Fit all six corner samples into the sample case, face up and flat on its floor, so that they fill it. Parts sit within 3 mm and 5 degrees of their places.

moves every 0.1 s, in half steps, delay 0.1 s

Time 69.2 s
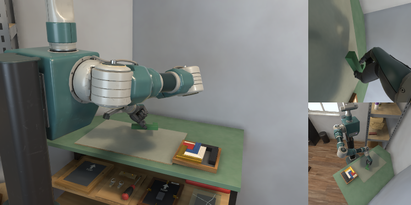C519 R496623520562578494508501600010t516531624i515565625m506545563r490542556l478542551e531552458

R589500444497578499500e514510485
R591500444497578499500e521514476
R594500440497578499500e524518471
R594498442499578498500e524504473
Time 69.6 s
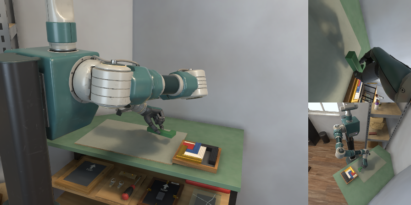C519 R517623505547578459563503577010t516531624i515565625m506545563r490542556l478542551e535554454

R594500440499578498500e523478480
R594498442499578498500e520460485
R596498440499578498500e521452482
R596498440500578500500e521456480
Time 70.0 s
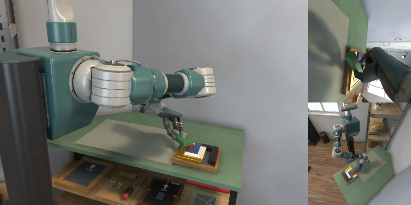C519 R536623492519577440594502533010t516531624i515565625m506545563r490542556l478542551e540548449

R598496439500576500500e525478468
R596498440500574500500e527502461
R591508437500572500500e525522462
R575510447499560498500e517524471
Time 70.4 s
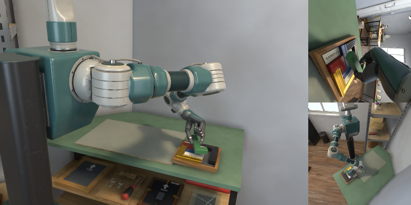C519 R552624481490578438599503488010t516531624i515565625m506545563r490542556l478542551e545546441

R551510464499542498500e509518482
R526508478500524500500e504514492
R509502490500510500500e500504500
Re499502503
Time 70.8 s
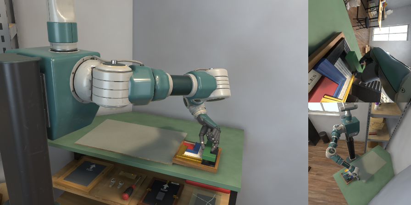C519 R560626476476577441594503467010t516531624i515565625m506545563r490542556l478542551e547549438

hold
hold
R496508501497498499500
R497514503
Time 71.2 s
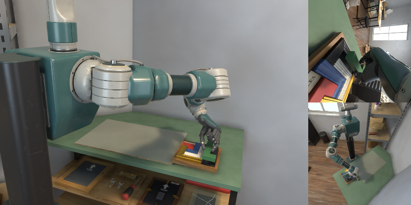C519 R560626476477577441594503467010t516531624i515565625m506545563r490542556l478542551e547549439

R497516503497498499500t500514496i503484495r500501499
R499510503
R496510499
R496510499
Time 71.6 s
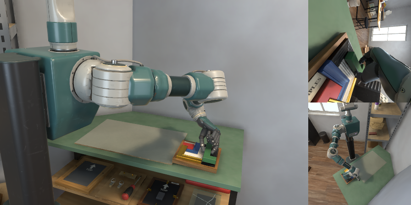C519 R560629477478577440595502468010t515530624i516565625m506545563r490543556l478542551e545551440

R496508499
R497506499
hold
hold
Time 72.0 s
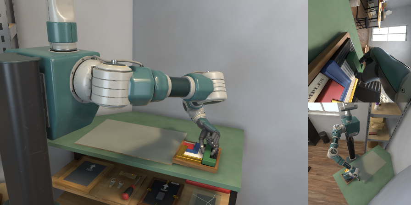C519 R560630477478577440595502468010t514531624i516565625m506545563r490543556l478542551e545552441

hold
R497500499500506500500
R497498499500510500500
Rt503515495i502485495
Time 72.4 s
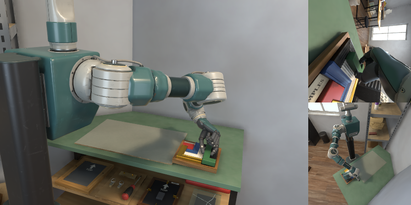C519 R559630477476577440594502465010t514530624i516565625m506545563r490543556l478542551e545552441

R497500499
hold
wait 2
Rt501508498i501492498
Rt500501500i500500501
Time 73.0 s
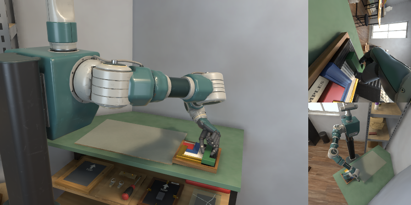C519 R560630477475577441593502464010t515530624i516565625m506545563r490543556l478542551e545552441

Rt500499500i500501500
Rt500499500i500502500
Rt500498500
Rt500498500i500503500
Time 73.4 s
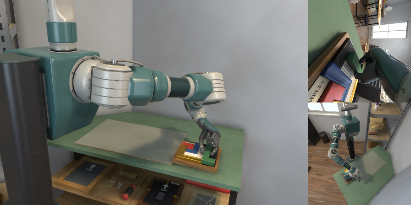C519 R559630477475577440593502464013t515528624i516567625m506545563r490543556l478542551e545552441

Rt500493500i500506500m500499504r500499504l500499503
Rt501492500i500508500m500500506r500499503
Rt501493500i500507500m500500506r500498506l501498506
Rt501495500i500505500m500500506r500499504l501499503
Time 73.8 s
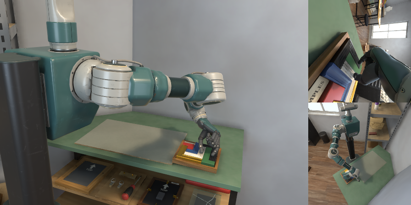C519 R560631477475577441593502464022t514522624i515573625m506544568r490542559l478540553e545552441

R497496499m500499505r500500504
R496488499r500500503l500500502
R496474499t501500501i500499501l500500503e503478497
R496456499t500502501i500496501m500500501r500500502l500500502e504462501
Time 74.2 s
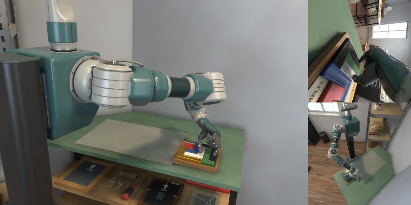C519 R559629477475577441593502464027t515518624i515577625m506544573r490541564l478539557e545551441

R491440492t500503500l501500502e510452492
R480424486r500499501e513436483
R470416474
R461408467e513422470
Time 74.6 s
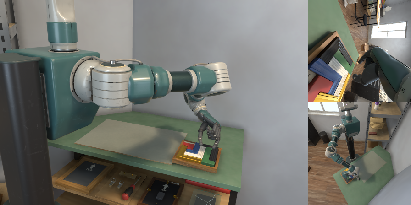C519 R557617475476577441593502464022t515521624i515573626m506544574r490540566l479539560e548539437

R461422465e507426477
R468442475
R480468486498500501500
hold
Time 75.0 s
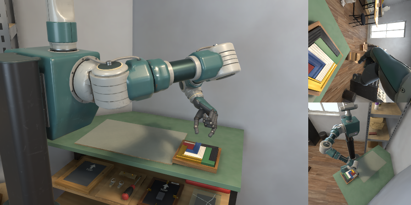C519 R551603469476577441593502464022t515521624i515573626m506544574r490540566l479539560e550528432

hold
hold
hold
hold
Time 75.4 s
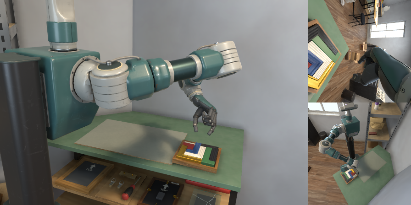C519 R551602468476577440593502464022t515521624i515573626m506544574r490540566l479539560e550527432

hold
hold
hold
hold
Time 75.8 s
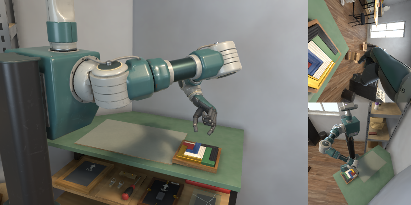C519 R551602468476577440593502464022t515521624i515573626m506544574r490540566l479539560e550527432

hold
hold
hold
hold
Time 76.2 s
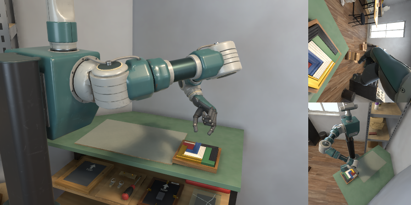C519 R551602468476577440593502464022t515521624i515573626m506544574r490540566l479539560e550527432

done
